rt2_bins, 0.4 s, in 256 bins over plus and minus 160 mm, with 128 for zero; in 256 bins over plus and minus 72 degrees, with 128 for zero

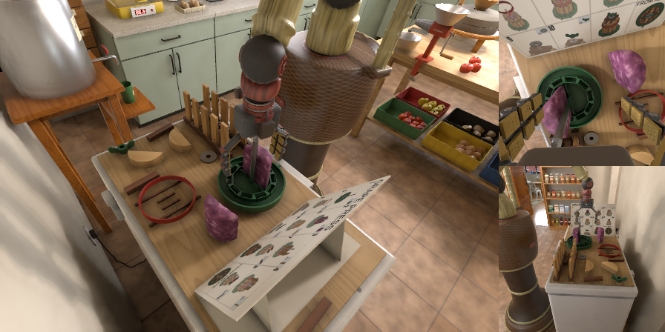R 503 322 189, 0 -1 -100, 100 4 0, 132. Base. Camera 746 710 674, -35 -58 -73, -89 46 6

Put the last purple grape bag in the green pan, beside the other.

0 178 152 111 128 127 55 1 128 128 128
